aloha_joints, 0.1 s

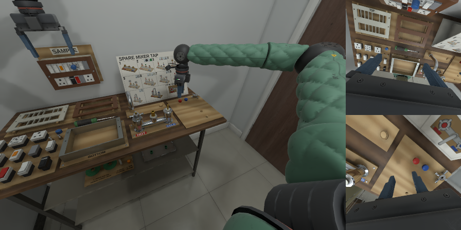R joints 111 59 -107 111 100 -87 0, 721 -332 939, 0 1 -100, 76 -65 -1, 45. L joints 122 36 -104 86 -65 97 -132, 827 185 1176, 0 0 -100, 0 -100 0, 110. Torso joints 523. Base. Head -23 38. Camera 142 -35 1294, 72 -31 -62, -39 -92 0
[2.133, 0.630, -1.811, 1.500, -1.137, 1.701, -2.298, 1.00, 1.937, 1.033, -1.872, 1.934, 1.748, -1.515, 0.004, 0.41, 0.523, 0.000, 0.000, 0.000, -0.402, 0.663]

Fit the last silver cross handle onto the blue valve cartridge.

[2.133, 0.630, -1.811, 1.499, -1.137, 1.702, -2.299, 1.00, 1.921, 1.069, -1.876, 1.870, 1.720, -1.524, -0.105, 0.41, 0.523, 0.000, 0.000, 0.000, -0.401, 0.663]
